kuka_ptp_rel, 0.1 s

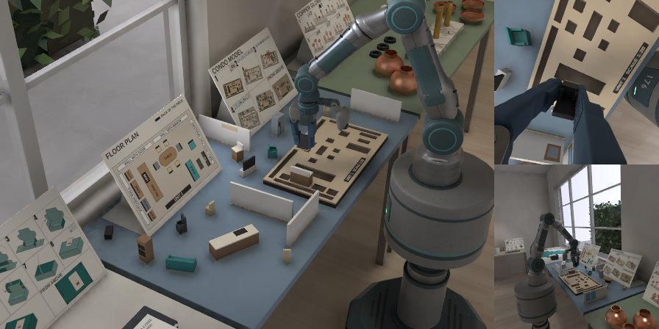R joints 0 18 121 -2 44 -82, 453 -7 134, -6 -3 -100, -99 12 6, 26. Torso joints 118. Base. Camera 128 1948 1463, 22 -78 -58, -97 -26 -1

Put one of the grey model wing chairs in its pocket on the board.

PTP_REL {A1 2.21, A2 1.53, A3 1.25, A4 -0.10, A5 -2.89, A6 0.04}
GRIP(20.2)
